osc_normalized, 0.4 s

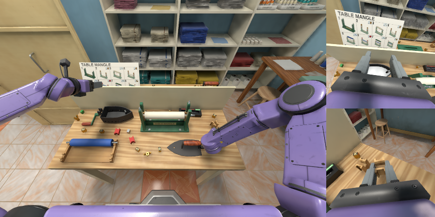R 469 -354 71, 55 -64 -53, -76 -65 0, 27. L 604 347 323, 82 -10 -57, -12 -99 0, 54. Base. Head 0 50. Camera 127 -1 705, 64 0 -77, 0 -100 0

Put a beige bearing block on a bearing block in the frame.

[0.026, 0.392, 0.425, -0.004, 0.002, 0.177, 1.00, 0.000, 0.000, 0.000, 0.000, 0.000, 0.000, -0.16, 0.000, 0.000, 0.000, 0.000, 0.000]
